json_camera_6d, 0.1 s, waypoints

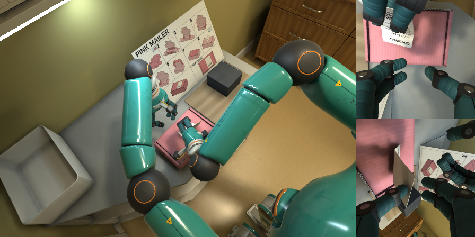R 40 28 684, -10 -37 92, -64 -68 -34, 20, tips 0 -20 146, 12 17 147, -12 17 147. L -44 4 706, 26 54 80, -68 69 -24, 26, tips 0 22 145, 12 -21 147, -12 -21 147. Base. Camera 792, -10 -46 -88
{"right": {"position": [0.040, 0.028, 0.684], "rotation": [-0.758, 0.630, 0.168, -0.645, -0.684, -0.342], "gripper": 0.020, "thumb": [0.000, -0.020, 0.146], "index": [0.012, 0.017, 0.147], "middle": [-0.012, 0.017, 0.147]}, "left": {"position": [-0.044, 0.004, 0.706], "rotation": [0.681, 0.482, -0.551, -0.683, 0.690, -0.240], "gripper": 0.026, "thumb": [0.000, 0.022, 0.145], "index": [0.012, -0.021, 0.147], "middle": [-0.012, -0.021, 0.147]}, "base": [0.000, 0.000, 0.000]}

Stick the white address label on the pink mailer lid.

{"right": {"position": [0.041, 0.028, 0.683], "rotation": [-0.762, 0.625, 0.166, -0.639, -0.686, -0.348], "gripper": 0.019, "thumb": [0.000, -0.020, 0.146], "index": [0.012, 0.017, 0.147], "middle": [-0.012, 0.017, 0.147]}, "left": {"position": [-0.044, 0.004, 0.706], "rotation": [0.679, 0.483, -0.552, -0.683, 0.691, -0.236], "gripper": 0.027, "thumb": [0.000, 0.023, 0.145], "index": [0.012, -0.021, 0.146], "middle": [-0.012, -0.021, 0.146]}, "base": [0.000, 0.000, 0.000]}
